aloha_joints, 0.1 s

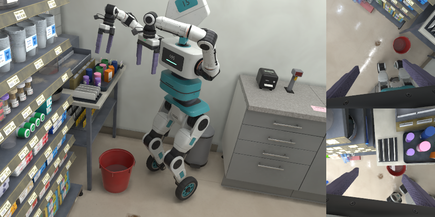R joints 139 59 -110 98 -68 95 -84, 463 -311 334, 25 9 -96, -81 -52 -26, 128. L joints 143 20 -114 79 -42 98 -128, 428 106 381, 0 0 -100, 0 -100 0, 128. Torso joints 325. Base. Camera 1307 1252 952, -59 -64 -49, -78 62 12
[2.495, 0.353, -1.989, 1.387, -0.732, 1.713, -2.233, 1.00, 2.420, 1.036, -1.911, 1.712, -1.181, 1.651, -1.463, 1.00, 0.325, 0.000, 0.000, 0.000]

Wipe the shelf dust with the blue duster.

[2.494, 0.353, -1.990, 1.389, -0.733, 1.711, -2.232, 1.00, 2.366, 1.161, -1.867, 1.721, -1.311, 1.624, -1.183, 1.00, 0.326, 0.000, 0.000, 0.000]
